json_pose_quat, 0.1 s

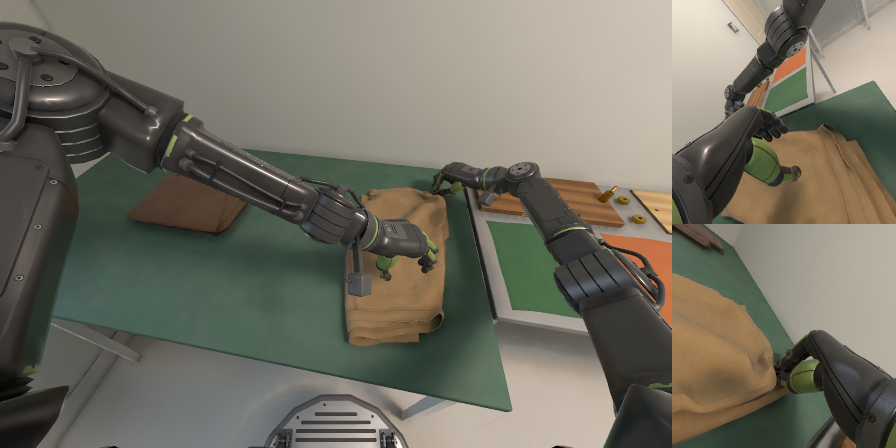R 688 -307 798, 29 25 -92, 69 61 39, 0, tips 13 39 125, 25 49 125, 5 53 126, -10 43 56, -22 42 51. L 362 -135 884, 5 -22 -97, -17 96 -23, 57, tips 15 -11 125, 21 -83 125, 4 -83 126, -13 -83 121, -28 -86 110. Base. Head 0 48. Camera 102 -2 1309, 67 0 -75, 0 -100 0
{"right": {"position": [0.688, -0.307, 0.798], "rotation": [0.084, 0.402, 0.894, 0.180], "gripper": 0.000, "thumb": [0.013, 0.039, 0.125], "index": [0.025, 0.049, 0.125], "middle": [0.005, 0.053, 0.126], "ring": [-0.010, 0.043, 0.056], "little": [-0.022, 0.042, 0.051]}, "left": {"position": [0.362, -0.135, 0.884], "rotation": [0.018, -0.087, 0.990, -0.112], "gripper": 0.057, "thumb": [0.015, -0.011, 0.125], "index": [0.021, -0.083, 0.125], "middle": [0.004, -0.083, 0.126], "ring": [-0.013, -0.083, 0.121], "little": [-0.028, -0.086, 0.110]}, "base": [0.000, 0.000, 0.000], "head": [-0.001, 0.839]}

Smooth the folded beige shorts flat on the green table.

{"right": {"position": [0.688, -0.306, 0.798], "thumb": [0.019, 0.074, 0.108], "index": [0.019, 0.034, 0.118], "middle": [0.005, 0.036, 0.116], "little": [-0.021, 0.041, 0.051]}, "left": {"position": [0.344, -0.164, 0.873], "rotation": [0.014, -0.048, 0.993, -0.104], "index": [0.021, -0.083, 0.126], "little": [-0.028, -0.086, 0.109]}}
